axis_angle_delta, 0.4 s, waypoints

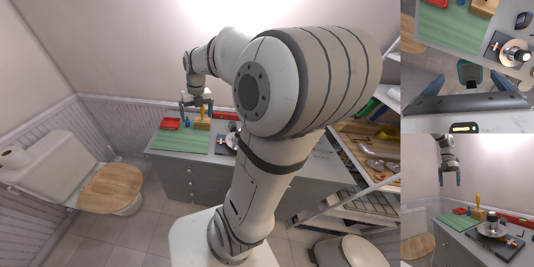R 472 6 292, 0 0 -100, -1 -100 0, 110. Base. Camera 5 123 664, 68 -19 -71, -28 -96 0

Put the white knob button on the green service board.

position: -0.2 0.4 0.1; rotation: -0.36 0.29 0.89 0.6
base: 2.7 0.3 -12.1
